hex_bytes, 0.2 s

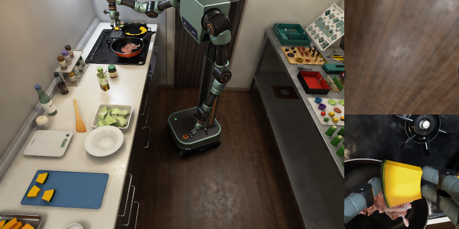R -452 830 1732, -3 100 -1, 24 2 97, 42, tips 0 -30 145, 12 29 147, -12 29 147. L 220 1371 1044, -6 99 -12, 94 9 33, 126, tips 0 75 145, 12 -74 147, -12 -74 147. Base. Camera 1875, 1 73 68, 100 -1 0

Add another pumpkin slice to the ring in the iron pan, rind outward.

804805804800800800C7E8008008008008008008008008008008008008008008000008008008008008008008008008006F1767777
